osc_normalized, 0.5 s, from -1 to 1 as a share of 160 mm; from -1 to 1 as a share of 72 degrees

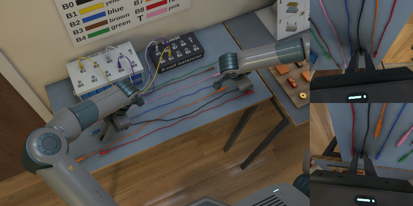R 551 -360 18, -1 -50 -86, 100 -1 0, 19. L 577 262 17, -9 49 -87, -98 -17 0, 19. Base. Camera 120 213 1101, 42 -16 -89, -40 -92 -3

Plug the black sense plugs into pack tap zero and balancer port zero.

[-0.001, 0.003, 0.000, 0.000, 0.000, 0.000, 1.00, 0.003, -0.004, 0.003, 0.001, 0.001, -0.007, 1.00, 0.000, 0.000, 0.000]
